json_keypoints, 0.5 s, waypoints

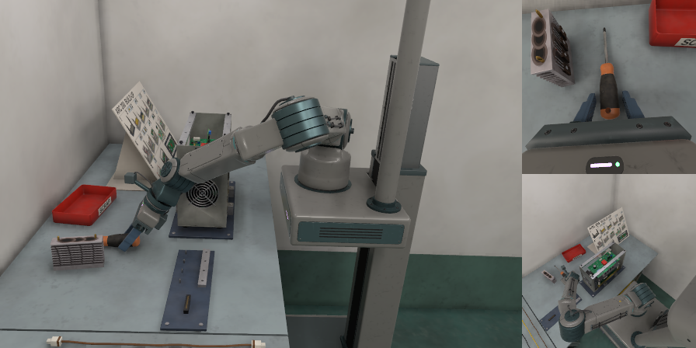R 581 196 18, 59 2 -81, 3 -100 0, 48. Base. Camera 320 1250 639, -6 -92 -38, -100 4 6
{"arm": {"points": [510.3, 193.7, 114.2, 580.2, 229.9, 17.4, 582.4, 161.5, 17.6]}, "base": [0.0, 0.0, 0.000]}

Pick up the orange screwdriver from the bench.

{"arm": {"points": [510.6, 193.5, 114.1, 580.7, 226.7, 17.4, 582.5, 164.3, 17.5]}, "base": [0.1, 0.0, 0.000]}
